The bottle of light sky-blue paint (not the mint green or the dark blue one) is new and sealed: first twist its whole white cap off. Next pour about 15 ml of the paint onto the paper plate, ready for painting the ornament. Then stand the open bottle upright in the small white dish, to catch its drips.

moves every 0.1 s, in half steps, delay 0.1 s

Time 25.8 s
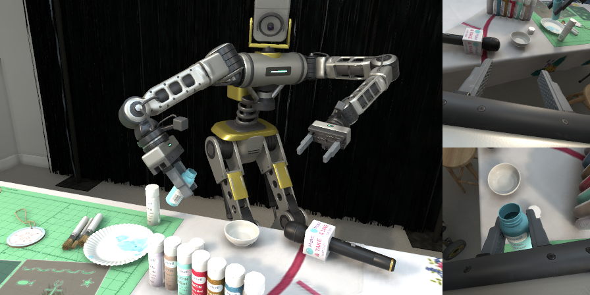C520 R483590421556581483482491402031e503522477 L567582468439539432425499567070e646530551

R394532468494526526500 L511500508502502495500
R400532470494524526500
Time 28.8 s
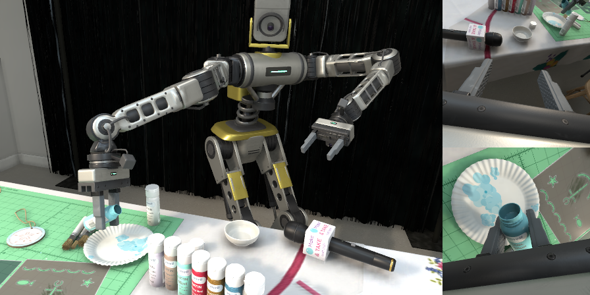C520 R440606409506593465459470414031e487538477 L569582470439542433426500567070e647525553

R492514502509500534500
R490514503510500536500
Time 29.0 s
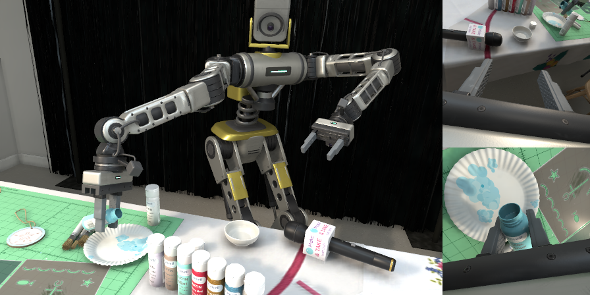C520 R439608409491595469464468412031e494541476 L569582470439542433426500567070e647525553

R492512502510500536500
R492508502509500534500
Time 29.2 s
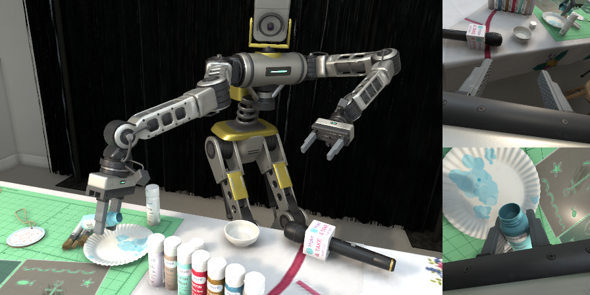C520 R438610410478594473468467411031e499544476 L569582470439542433426500567070e647525553

R495504503508500528500
R496500502506500520500
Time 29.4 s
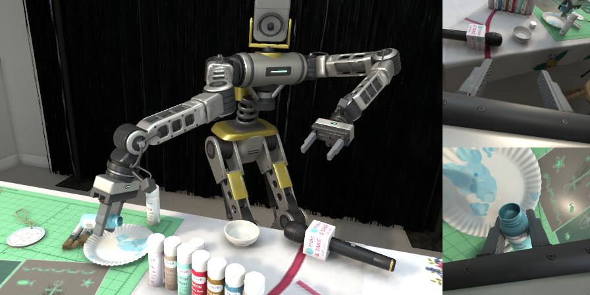C520 R437610410470592475471466410031e500546476 L569582470439542433426500567070e647525553

R498498501501500511500
R500500500
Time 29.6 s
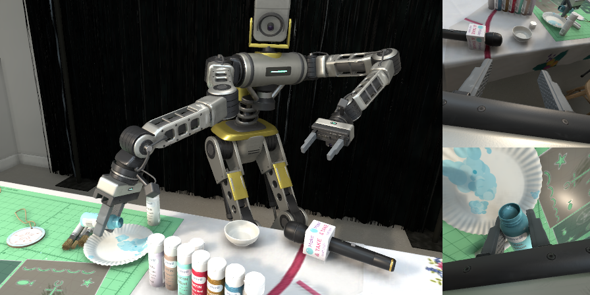C520 R437610410464590477473466410031e503548477 L569582470439542433426500567070e647525553

hold
hold
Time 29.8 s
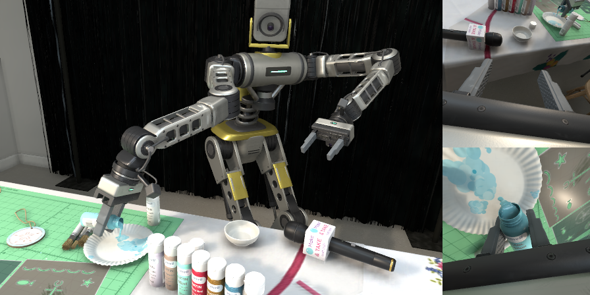C520 R437610410464590476474465410031e504548477 L569582470439542433426500567070e647525553

hold
hold
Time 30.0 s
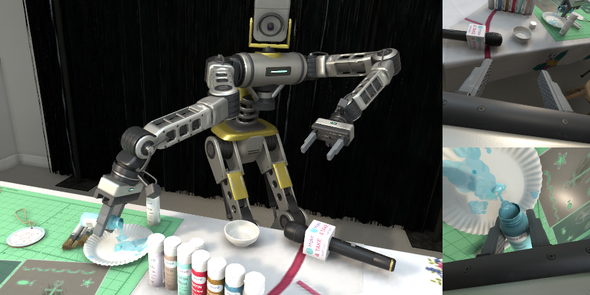C520 R437610410464590476474466410031e504548477 L569582470439542433426500567070e647525553

hold
hold
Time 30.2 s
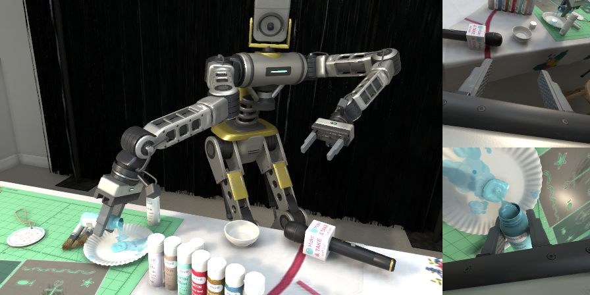C520 R437610410464590476474466410031e504548477 L569582470439542433426500567070e647525553

hold
hold
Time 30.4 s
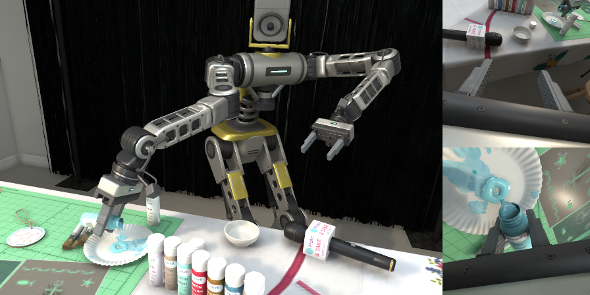C520 R437610410464590476474466410031e503548477 L569582470439542433426500567070e647525553

hold
hold
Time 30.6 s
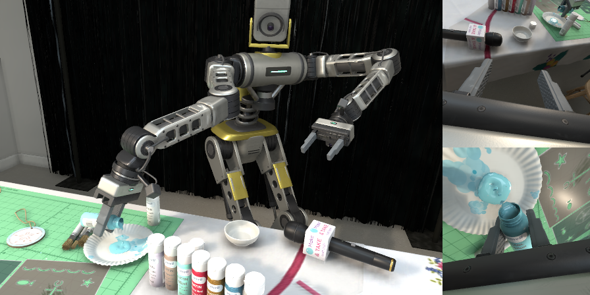C520 R437610410464590476474466410031e503548477 L569582470439542433426500567070e647525553

hold
R500498500501500502500
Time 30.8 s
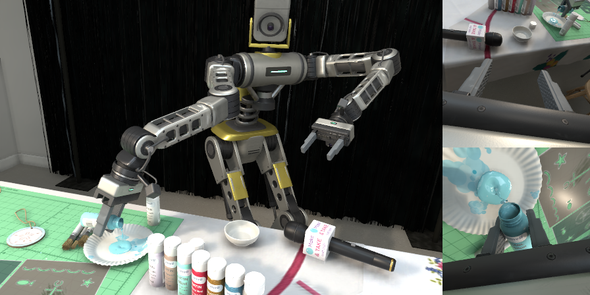C520 R437610410464590476474466410031e503548477 L569582470439542433426500567070e647525553

R500498500503500505500
hold
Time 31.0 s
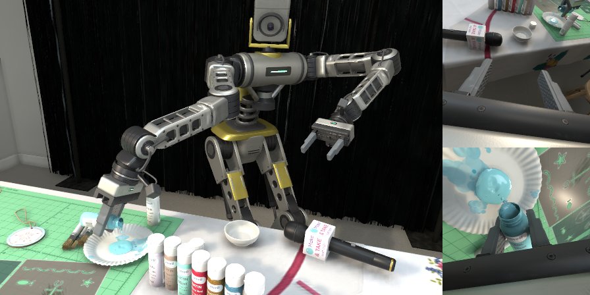C520 R437610410463590477474466410031e504548477 L569582470439542433426500567070e647525553

hold
hold
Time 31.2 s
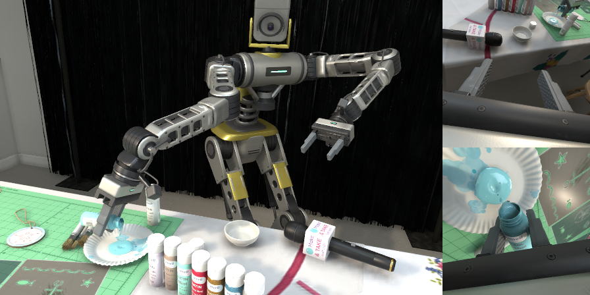C520 R437610410462590477474466409031e504549477 L569582470439542433426500567070e647525553

hold
hold
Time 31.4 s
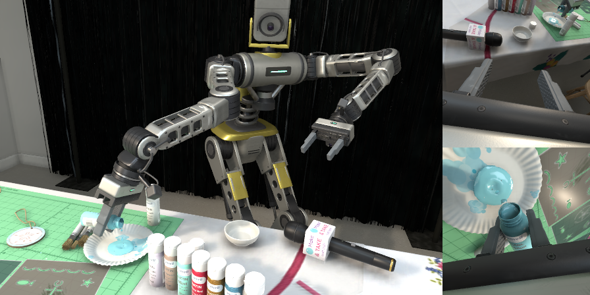C520 R437610410462590477474466409031e504549477 L569582470439542433426500567070e647525553

hold
hold
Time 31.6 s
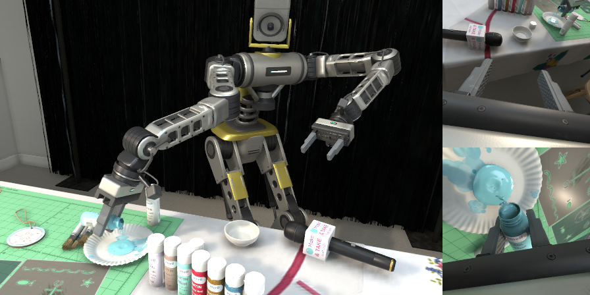C520 R437610410462590477474466410031e504549477 L569582470439542433426500567070e647525553

hold
hold
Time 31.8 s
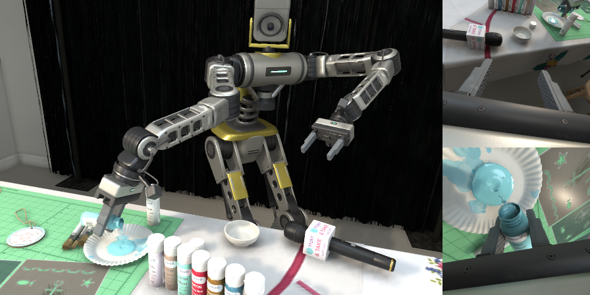C520 R437610410462590477474466410031e504549477 L569582470439542433426500567070e647525553

hold
hold
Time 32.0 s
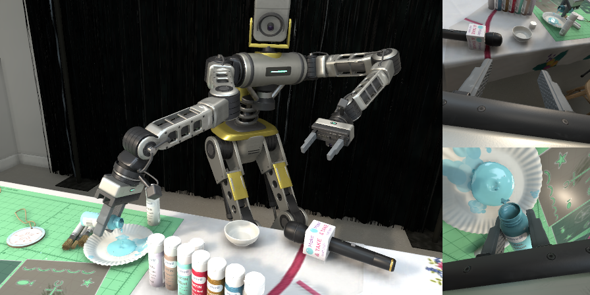C520 R437610410462590477474466410031e504549477 L569582470439542433426500567070e647525553

hold
hold
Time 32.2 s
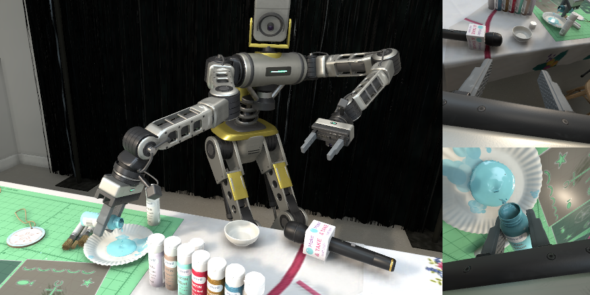C520 R437610410462590477474466410031e504549477 L569582470439542433426500567070e647525553

hold
hold
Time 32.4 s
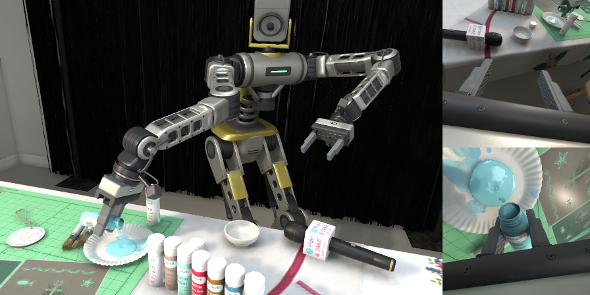C520 R437610410462590477474466410031e504549477 L569582470439542433426500567070e647525553

hold
hold
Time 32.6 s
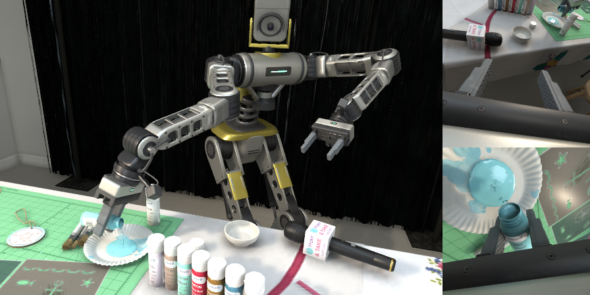C520 R437610410462590477474466410031e504549477 L569582470439542433426500567070e647525553

hold
hold
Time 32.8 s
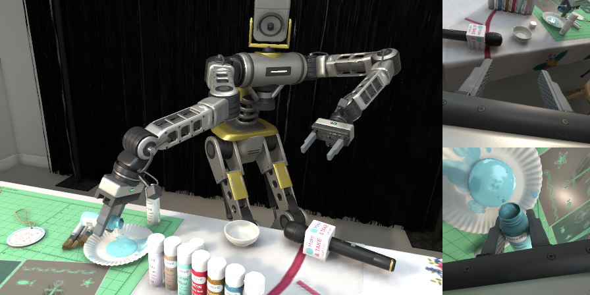C520 R437610410462590477474466410031e504549477 L569582470439542433426500567070e647525553

R500498500499500498500
R502500499498500492500
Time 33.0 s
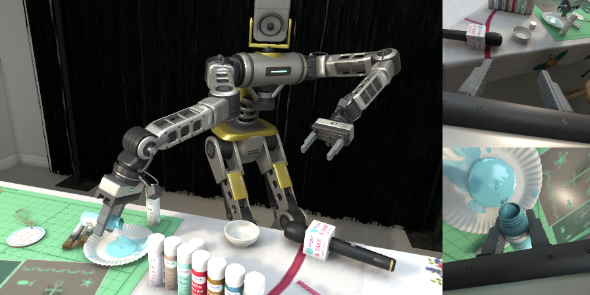C520 R437610410462590477474466410031e504549477 L569582470439542433426500567070e647525553

R502502499496500484500
R504498500493500474500
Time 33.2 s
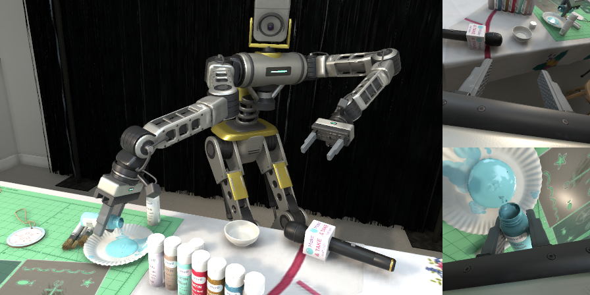C520 R437610410466591476473466410031e503548477 L569582470439542433426500567070e647525553

R506494499491500466500
R508488498489500463500
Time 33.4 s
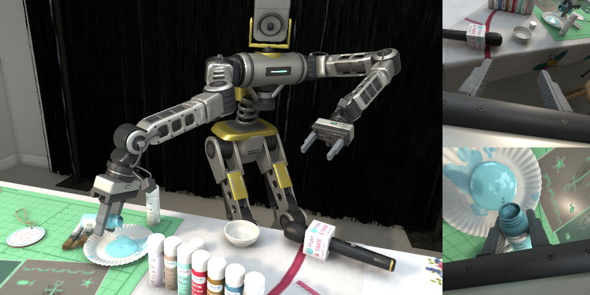C520 R438610410476593473469467411031e501545476 L569582470439542433426500567070e647525553

R510486497489500463500
R510484497489500463500
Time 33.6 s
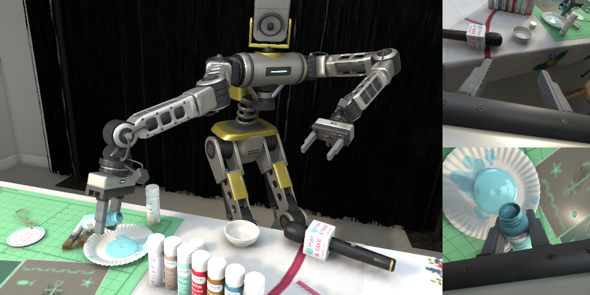C520 R439608409489595469464468412031e496542476 L569582470439542433426500567070e647525553

R514482497491500462500
R530474497490502460500
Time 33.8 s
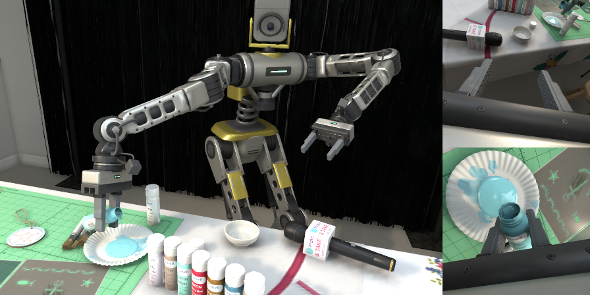C520 R440607409503594466460470414031e491539476 L569582470439542433426500567070e647525553

R551468498487502459500
R569462497485502456500
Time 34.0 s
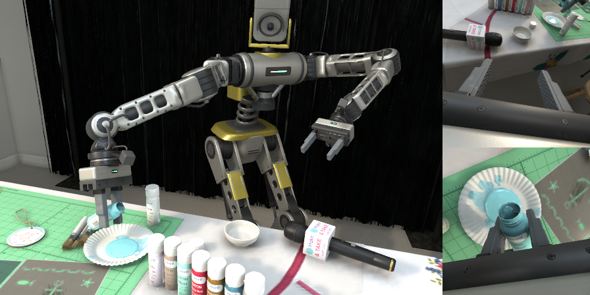C520 R444603409517591462454473415031e487536477 L569582470439542433426500567070e647525553

R583460499487504455500
R598468502487504455500
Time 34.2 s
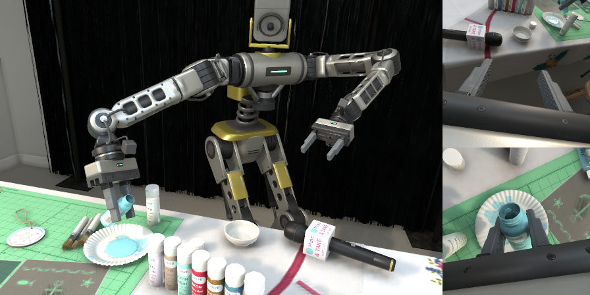C520 R452599408532584456449476417031e487532477 L569582470439542433426500567070e647525553

R611476504486504457500
R615484507487504459500
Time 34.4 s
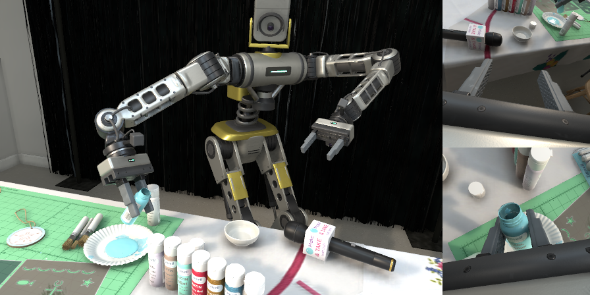C520 R467595409547573450443482420031e493525477 L569582470439542433426500567070e647525553

R618488509487502459500
R621488510487502459500
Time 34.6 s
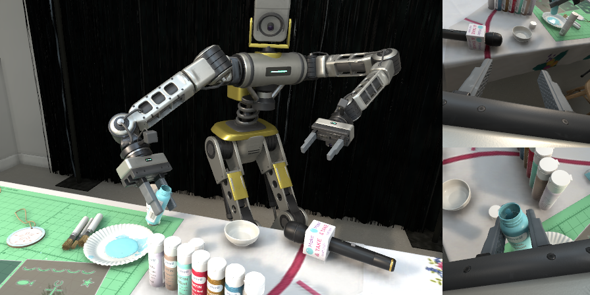C520 R477594409554565447440486421031e495523477 L569582470439542433426500567070e647525553

R619490511488502461500e547492502
R611494513492502468500e569514502
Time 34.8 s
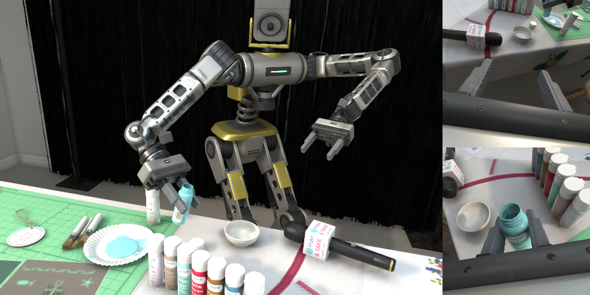C520 R490593410563553443437491423031e499520477 L569582470439542433426500567070e647525553

R601504514493502474500e580528505
R593510516494502480500e566520508
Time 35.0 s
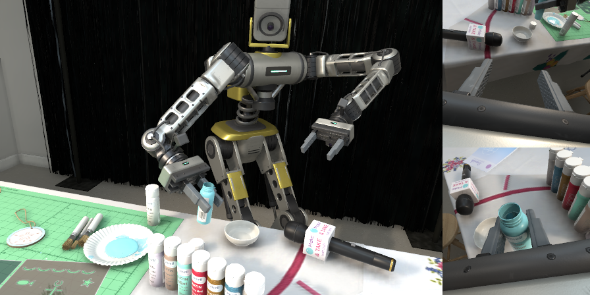C520 R502593412568544441436496423031e507522478 L569582470439542433426500567070e647525553

R585514518495500487500e551506511
R568512516497500490500e544508510
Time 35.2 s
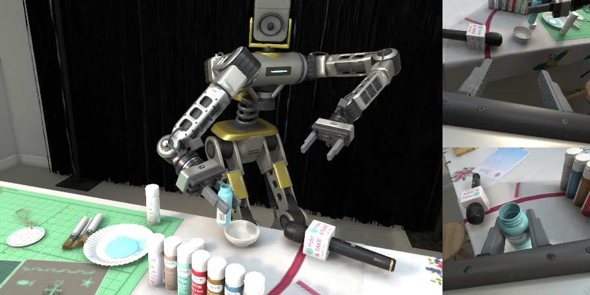C520 R512594414570538440435499424031e514524478 L569582470439542433426500567070e647525553

R547508511499500494500e539516509
R524504507e523512506
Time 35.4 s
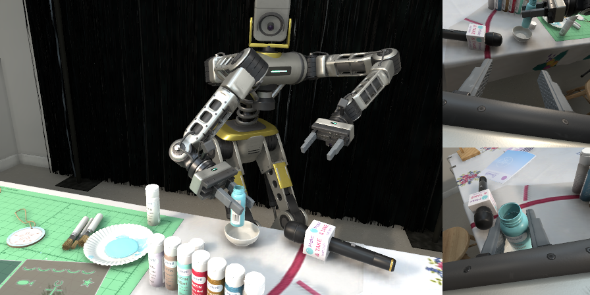C520 R520595415572535439435500424031e522526480 L569582470439542433426500567070e647525553

R508502502
hold
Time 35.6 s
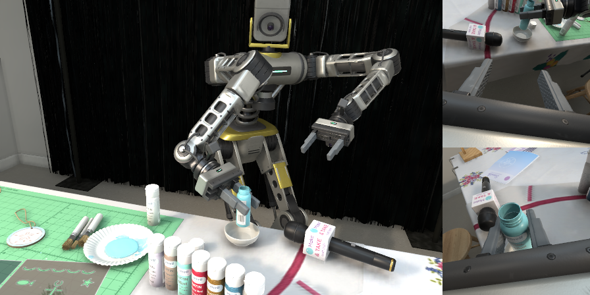C520 R521596416572535439435500424031e523526480 L569582470439542433426500567070e647525553

hold
hold
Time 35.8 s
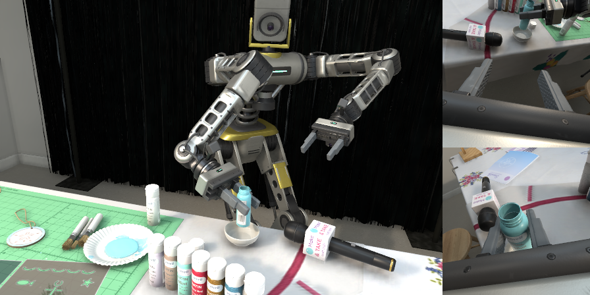C520 R521596416572535439435500424031e523526480 L569582470439542433426500567070e647525553

hold
hold
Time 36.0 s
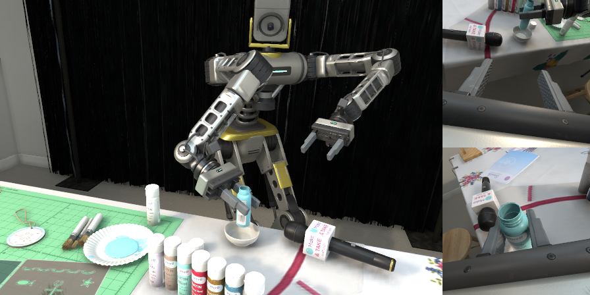C520 R521596416572535439435500424031e523526480 L569582470439542433426500567070e647525553

hold
R500506500
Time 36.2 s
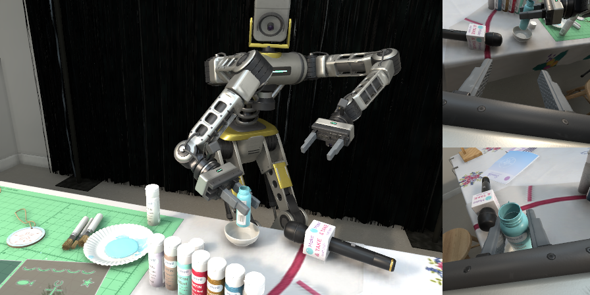C520 R521596416572535439435500424031e523526480 L569582470439542433426500567070e647525553

R500514500
R498526501
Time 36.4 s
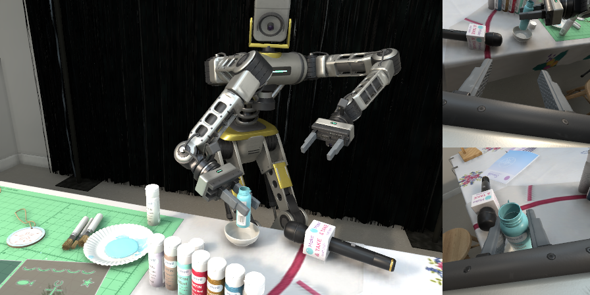C520 R521597416572535439435500424031e523527480 L569582470439542433426500567070e647525553

R499534503
R501534502
